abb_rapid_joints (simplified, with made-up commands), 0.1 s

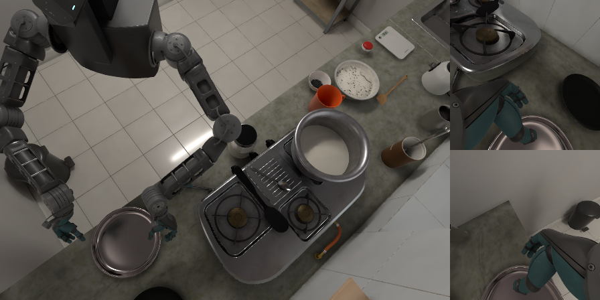R joints 68 19 -80 70 -136 72 -20, 705 -56 155, 52 53 -67, 10 -82 -57, 56, tips 15 11 124, 24 82 125, 6 82 125, -10 40 66. L joints 71 45 -87 88 -131 69 -12, 666 254 147, 61 -40 -68, 8 -82 56, 55, tips 15 -12 124, 24 -82 125, 6 -82 125, -10 -40 66. Torso joints 465. Base. Camera 665 414 1256, -34 5 -94, -11 99 9
T_ROB_R: MoveAbsJ [68.4,18.7,-80.2,70.4,-135.8,71.5,-19.7], v10, fine, tool0;
T_ROB_R: g_MoveTo 55.8;
T_ROB_R: Set_thumb [14.9,11.3,124.4];
T_ROB_R: Set_index [23.8,81.9,125.4];
T_ROB_R: Set_middle [6.1,82.3,125.5];
T_ROB_R: Set_ring [-9.8,40.3,66.3];
T_ROB_L: MoveAbsJ [70.6,45.3,-87.0,88.3,-130.8,69.0,-12.1], v10, fine, tool0;
T_ROB_L: g_MoveTo 55.4;
T_ROB_L: Set_thumb [15.0,-11.8,124.4];
T_ROB_L: Set_index [23.8,-82.2,125.4];
T_ROB_L: Set_middle [6.0,-82.0,125.4];
T_ROB_L: Set_ring [-10.1,-39.9,66.5];
Set_torso [464.6];
Set_base [0.0,0.0,0.0];

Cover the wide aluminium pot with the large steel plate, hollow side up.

T_ROB_R: MoveAbsJ [66.4,16.7,-81.2,65.8,-136.9,68.1,-19.6], v300, fine, tool0;
T_ROB_R: g_MoveTo 56.2;
T_ROB_R: Set_thumb [15.1,11.1,124.4];
T_ROB_R: Set_index [23.8,82.1,125.4];
T_ROB_R: Set_middle [6.9,82.7,125.4];
T_ROB_R: Set_ring [-9.8,40.2,65.7];
T_ROB_L: MoveAbsJ [68.0,43.2,-87.7,84.5,-132.9,65.3,-11.4], v200, fine, tool0;
T_ROB_L: g_MoveTo 55.8;
T_ROB_L: Set_thumb [15.1,-11.4,124.4];
T_ROB_L: Set_index [23.8,-82.4,125.4];
T_ROB_L: Set_middle [5.9,-81.3,125.4];
T_ROB_L: Set_ring [-10.1,-39.9,66.6];
Set_base [-0.1,0.1,0.0];
